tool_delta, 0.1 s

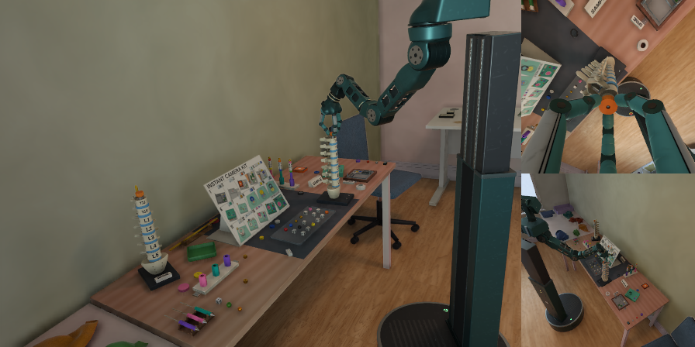R 289 484 1839, 0 100 0, 92 0 -40, 23, tips 0 -20 152, 17 10 152, -17 10 152. Base. Camera 841, -4 33 94, 99 12 0

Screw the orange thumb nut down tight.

R501500501500500522485t500508497i489494495m511493494 B500500500
